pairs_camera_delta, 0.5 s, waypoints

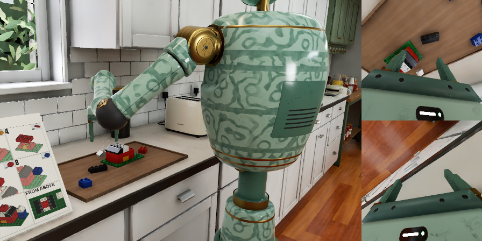R 352 34 1666, -4 97 22, -86 8 -50, 110. L -287 66 1203, -3 97 23, -99 0 -16, 78. Base. Camera 1374, 4 -97 -22

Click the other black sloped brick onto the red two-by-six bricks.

R: position x=+0 y=+0 z=+0 | L: position x=-19 y=+46 z=-24 rotation rx=+0.6 ry=-26.1 rz=-6.1 | base forward=+0 left=+0 turn_left=+0.0
